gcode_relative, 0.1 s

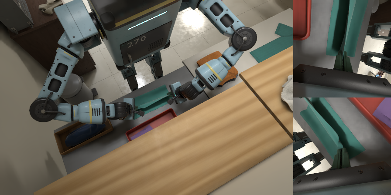R 259 -184 54, -19 37 -91, 81 -47 -36, 2. L 281 31 53, -45 -23 -87, -89 8 44, 2. Base. Camera 610 -234 1045, -35 13 -93, 47 88 -6

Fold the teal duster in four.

T1 G91 G1 X2.8 Y-0.1 Z-4.4 A0.2 B-0.4 C0.0 S3.2
T2 G91 G1 X2.4 Y-0.5 Z-4.9 A0.0 B0.0 C0.2 S3.0
